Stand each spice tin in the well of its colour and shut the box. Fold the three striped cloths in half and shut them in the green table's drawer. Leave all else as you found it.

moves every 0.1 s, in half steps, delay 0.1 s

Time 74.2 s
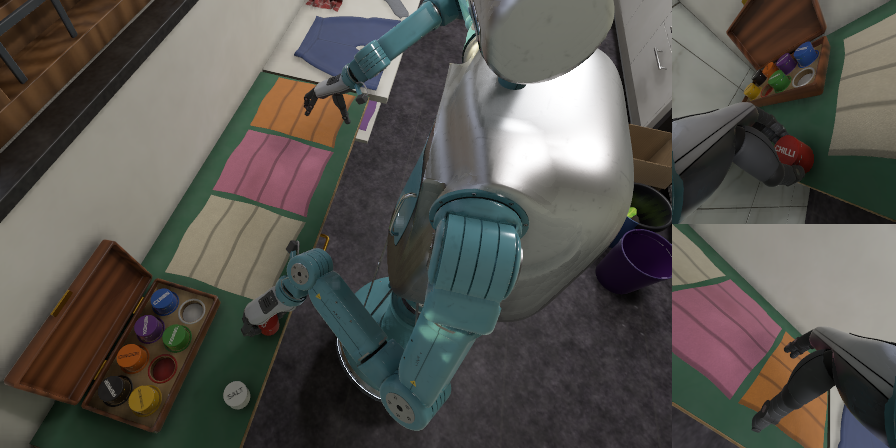C558 R501698463500600500404500528096t515488623i521606624m504606625e584625492 L470719320500600500587500549041t515483624i521426625m504427625e541677277

Lt501484497
hold
hold
L500490500
L500478500
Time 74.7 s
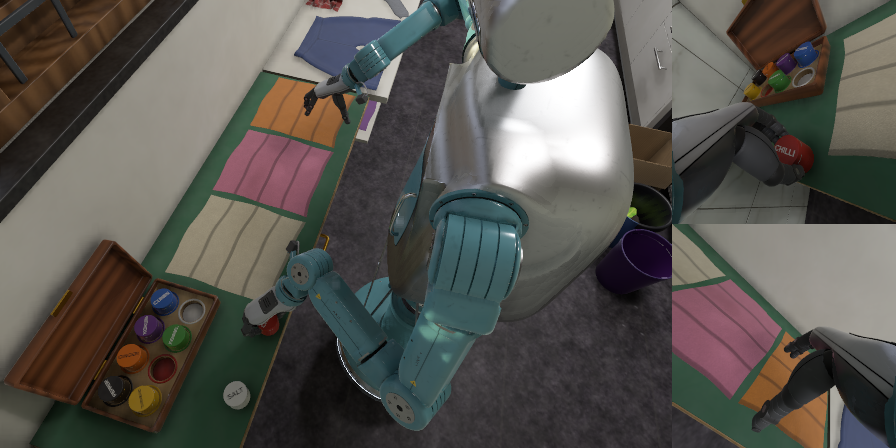C558 R501698463500600500404500528096t515488623i521606624m504606625e584625492 L470719320500600500587500549041t515482624i522426625m504427625e541677277

L500460500
L500442500e482498496
L496426498500502500500
L489422496
L465440484
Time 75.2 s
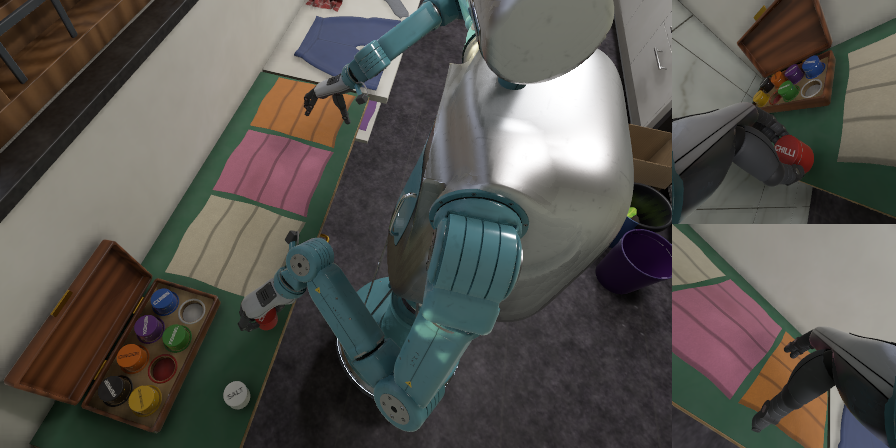C558 R501698463500600500404500528096t515488623i521606624m504606625e584625492 L469704320499600500588500548041t515482624i522426625m504427625e535677277

L441464472
L427484463
L421494462
L421498462e456482488
L421498462
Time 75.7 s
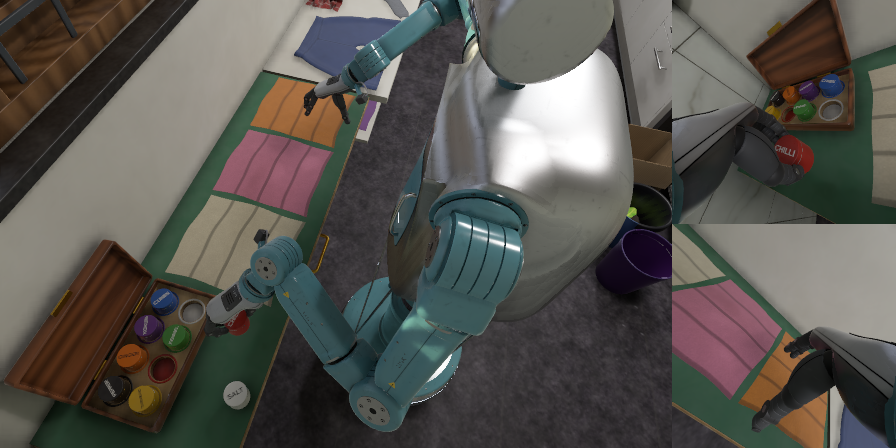C558 R501698463500600500404500528096t515488623i521606624m504606625e584625492 L455698313500600500588500548041t515482624i522426625m504427625e526674277

L423498461
L423498461
L421498462
L421500462
L423502461
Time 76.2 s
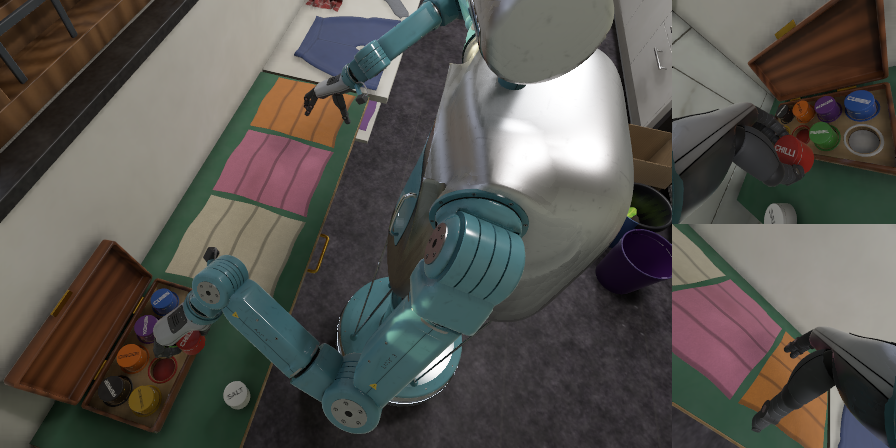C558 R501698463500600500404500528096t515488623i521606624m504606625e584625492 L433697303501600500588499548041t515482624i522426625m504427625e514669276

L427508463
L445528474
L468550484
L488556494
L497548500
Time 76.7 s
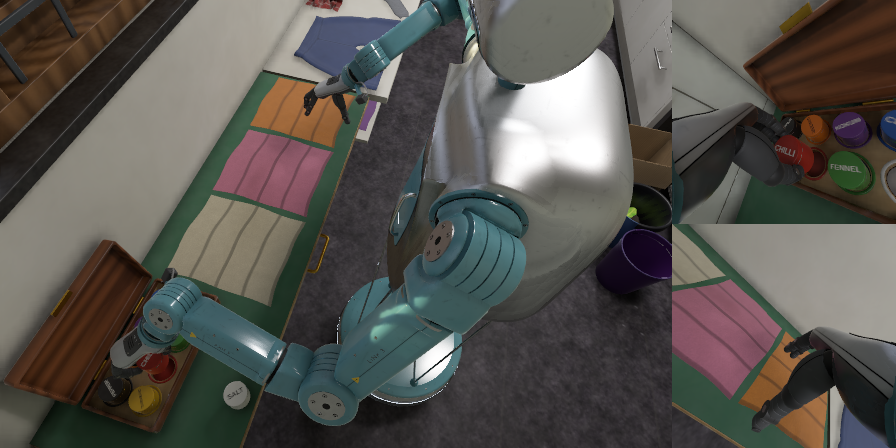C558 R501698463500600500404500528096t515488623i521606624m504606625e584625492 L417705294500600500588499548041t515482624i522426625m504427625e506665278

L501532502
L501520502
hold
hold
hold
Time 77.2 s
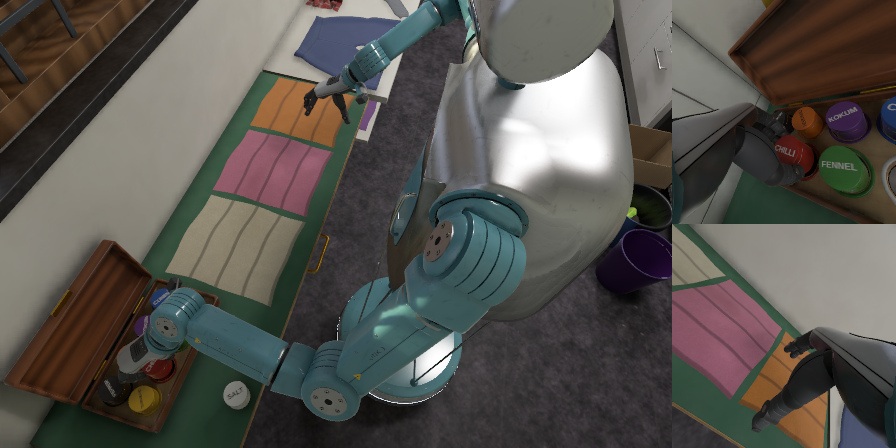C558 R501698463500600500404500528096t515488623i521606624m504606625e584625492 L417711295500600500588500548041t515482624i522426625m504427625e507667279

L499502498
L499508498
L500510500
L502510499
L502510499
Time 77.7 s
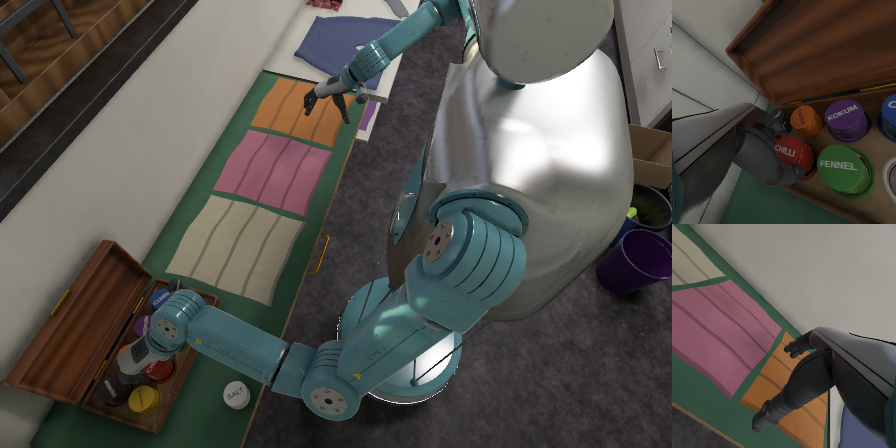C558 R501698463500600500404500528096t515488623i521606624m504606625e584625492 L417713294500600500588500548041t515482624i522426625m504427625e507667280

L500510500
L500510500
L500510500
L500512500
L500512500
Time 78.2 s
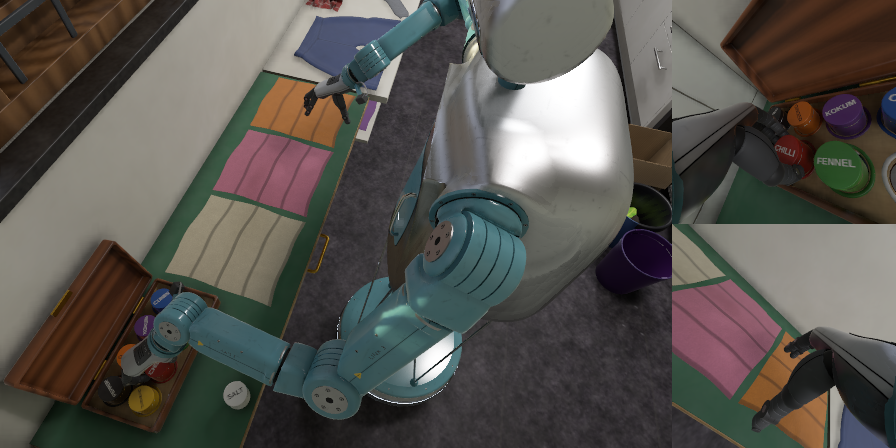C558 R501698463500600500404500528096t515488623i521606624m504606625e584625492 L417715294500600500588500548041t515482624i522426625m504427625e507667280

L501510502
L501510502
L500508500
L500500500
hold
